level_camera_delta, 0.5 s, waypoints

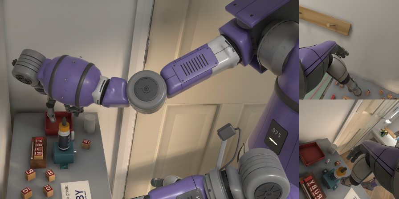R -146 712 897, 0 100 0, 78 0 63, 56, tips 15 11 124, 24 82 125, 6 82 126, -10 40 66. L 47 529 458, -56 65 51, 70 5 72, 96, tips 15 12 123, 21 -106 124, 4 -106 125, -13 -107 122. Base. Camera 884, 8 57 82, 99 -14 0

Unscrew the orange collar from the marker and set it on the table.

R499532501500500500486t500508500i500492500m500493499r500500500 L500500500 B500500500
